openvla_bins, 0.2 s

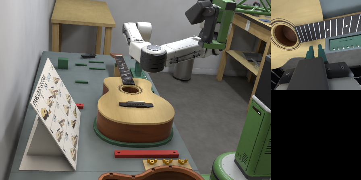R 13 -86 1677, -12 91 41, -16 -42 89, 18. Base. Camera 1624, 12 -90 -41

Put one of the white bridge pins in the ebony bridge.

147 121 165 128 128 128 48 128 128 128
